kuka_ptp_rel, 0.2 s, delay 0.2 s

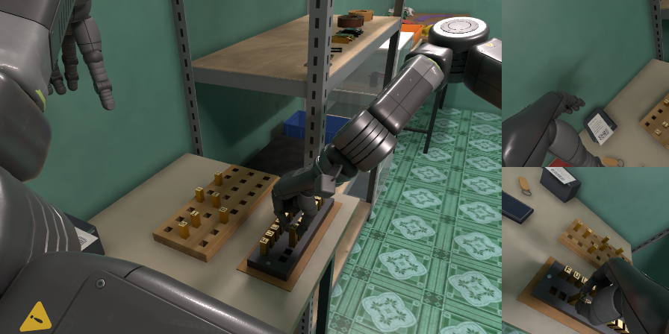R joints 110 36 -107 128 52 -72 90, 445 -69 842, 0 0 -100, 98 20 0, 2, tips 15 33 124, 16 56 125, 7 45 63, -10 43 56, -22 42 51. L joints 116 27 -67 72 69 -97 40, 620 161 1133, 0 0 -100, -100 0 0, 96, tips 15 12 123, 21 -106 124, 4 -106 125, -13 -107 122, -28 -104 102. Torso joints 191. Base. Camera 139 345 1283, 60 -61 -51, -73 -68 -5

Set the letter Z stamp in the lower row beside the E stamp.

R: PTP_REL {A1 -0.03, A2 0.07, A3 0.00, A4 -0.01, A5 -0.03, A6 0.03, A7 -0.06}
R: GRIP(0.0)
